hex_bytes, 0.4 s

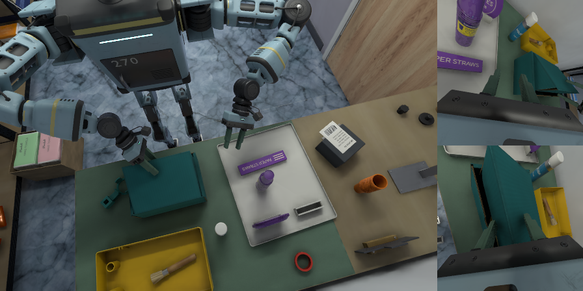R -255 777 234, 51 76 -41, 18 -56 -81, 57. L 26 777 310, -23 59 -77, -88 -47 -10, 40. Base. Camera 940, -3 93 37, 100 3 0

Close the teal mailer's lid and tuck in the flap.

7F67778118F980587A5BB9006387866898C84E3A22800800800
